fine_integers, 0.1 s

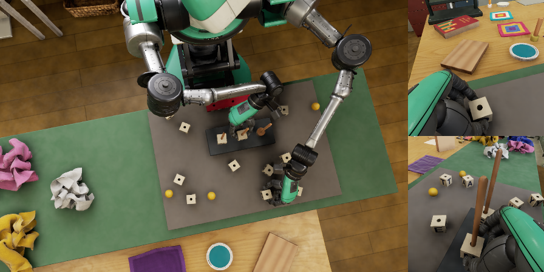R 487 37 873, 51 2 -86, 4 -100 0, 16, tips 15 23 125, 15 65 125, 7 45 62, -10 43 56, -22 42 51. L 713 94 828, 4 -51 -86, -100 -7 -1, 16, tips 15 -24 124, 15 -65 125, 7 -45 63, -10 -43 56, -22 -42 51. Base. Camera 602 -119 1865, -13 3 -99, 19 98 0
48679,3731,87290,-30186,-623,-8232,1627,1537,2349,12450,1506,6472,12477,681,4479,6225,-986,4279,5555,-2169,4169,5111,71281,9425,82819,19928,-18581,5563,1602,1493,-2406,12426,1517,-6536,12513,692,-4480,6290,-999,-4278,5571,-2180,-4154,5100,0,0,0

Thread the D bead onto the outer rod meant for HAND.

48804,3717,87046,-30212,-611,-8199,183,1487,2699,12400,1556,6172,12426,681,4484,6220,-997,4302,5515,-2101,4083,5189,71114,9472,83918,19934,-18578,5554,79,1522,-3565,12134,1691,-5352,12202,693,-4482,6281,-1030,-4222,5582,-2141,-4153,5097,-5,-12,1
